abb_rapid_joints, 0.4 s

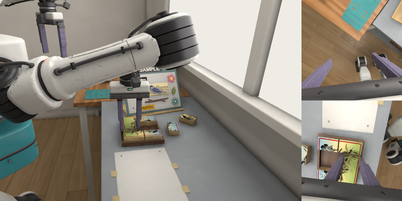R joints 123 53 -125 119 -76 74 15, 391 -238 40, 0 0 -100, -70 72 0, 48. L joints 131 44 -103 95 -59 103 -129, 428 227 244, 0 0 -100, 0 -100 0, 128. Torso joints 209. Base. Camera -113 -662 422, 77 51 -39, 57 -82 3
T_ROB_R: MoveAbsJ [123.2,52.5,-124.7,119.5,-76.0,74.4,14.8], vmax, fine, tool0;
T_ROB_R: g_MoveTo 47.8;
T_ROB_L: MoveAbsJ [131.1,43.9,-103.5,94.9,-59.5,103.0,-128.9], vmax, fine, tool0;
T_ROB_L: g_MoveTo 128.0;
Set_torso [208.9];
Set_base [0.0,0.0,0.0];

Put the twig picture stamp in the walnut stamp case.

T_ROB_R: MoveAbsJ [122.7,52.5,-125.0,119.9,-76.9,73.8,14.9], vmax, fine, tool0;
T_ROB_R: g_MoveTo 62.8;
T_ROB_L: MoveAbsJ [131.0,43.9,-103.5,95.0,-59.5,102.9,-128.9], vmax, fine, tool0;
Set_base [-0.1,0.0,0.0];
